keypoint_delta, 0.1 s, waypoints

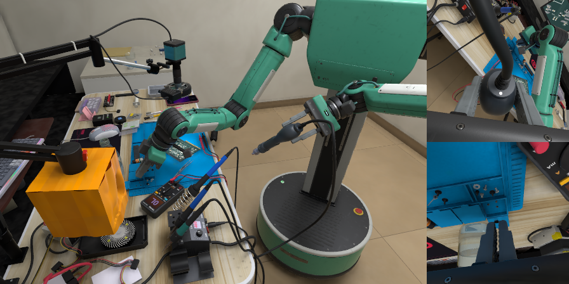R -238 570 645, -58 81 -14, 22 -1 -98, 4. L 224 421 653, -87 46 -15, -45 -64 63, 44. Camera 626, 0 57 82, 100 0 0

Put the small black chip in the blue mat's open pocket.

R496511500499498495497499504 L500500500505505494496493506
